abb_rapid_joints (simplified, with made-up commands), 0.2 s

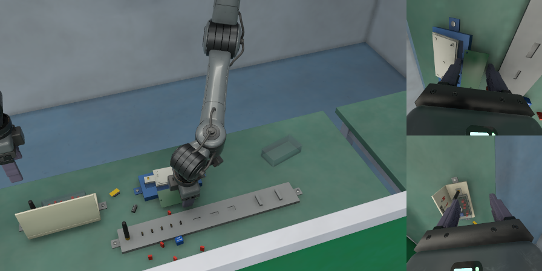R joints -45 49 12 121 -69 -44 1, 168 -395 160, 0 0 -100, -100 -1 0, 68. L joints 2 -7 -23 66 -35 -87 -32, 284 12 25, -32 0 -95, 95 0 -32, 58. Torso joints 652. Base. Camera 999 -158 969, -68 22 -70, 31 95 -1
T_ROB_R: MoveAbsJ [-45.3,49.0,11.8,121.4,-68.8,-44.4,1.3], v10, fine, tool0;
T_ROB_R: g_MoveTo 68.1;
T_ROB_L: MoveAbsJ [2.1,-7.3,-22.6,66.1,-34.7,-87.5,-31.9], v10, fine, tool0;
T_ROB_L: g_MoveTo 58.0;
Set_torso [651.8];
Set_base [0.0,0.0,0.0];

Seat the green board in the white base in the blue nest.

T_ROB_L: MoveAbsJ [2.1,-7.3,-22.7,65.9,-34.6,-87.4,-31.9], v10, fine, tool0;
T_ROB_L: g_MoveTo 46.0;
Set_base [0.1,-0.3,0.0];
